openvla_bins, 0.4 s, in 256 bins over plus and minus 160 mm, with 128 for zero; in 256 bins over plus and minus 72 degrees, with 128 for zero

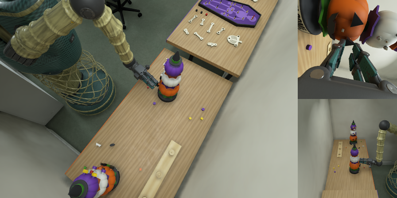R 27 -95 923, 69 67 -28, -1 -38 -93, 22. Base. Camera 947, -1 -38 -92

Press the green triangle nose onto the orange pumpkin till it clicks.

122 125 129 127 128 128 82 128 128 128
